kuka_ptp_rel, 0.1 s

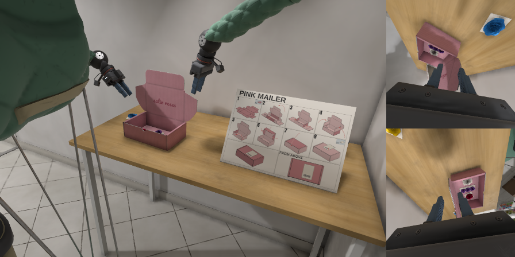R joints 96 40 -125 108 90 -45 -20, 715 -130 240, 2 25 -97, -99 10 0, 34. L joints 33 54 -54 101 96 -55 -52, 702 235 165, 6 -70 -71, 97 20 -12, 37. Torso joints 911. Base. Camera -229 -554 562, 82 38 -44, 43 -90 3

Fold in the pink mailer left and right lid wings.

R: PTP_REL {A1 0.02, A2 0.04, A3 0.00, A4 0.06, A5 -0.04, A6 0.00, A7 0.03}
L: PTP_REL {A1 0.34, A2 -0.86, A3 1.08, A4 -2.00, A5 2.92, A6 -2.23, A7 -5.63}
L: GRIP(34.5)
